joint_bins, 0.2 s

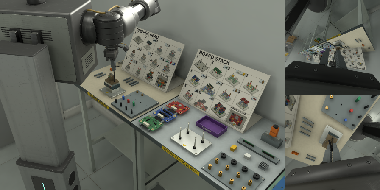R joints 90 13 -113 98 -68 -3 76, 488 -107 1026, 0 0 -100, -99 -14 0, 4. L joints 62 75 -76 116 -52 23 42, 399 309 1109, 0 -71 -71, 100 0 0, 22. Torso joints 931. Base. Camera -860 -622 1774, 81 21 -54, 24 -97 -1

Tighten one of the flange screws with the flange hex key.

133 126 120 130 135 132 47 0 129 128 128 128 127 128 129 50 127 128 128 128
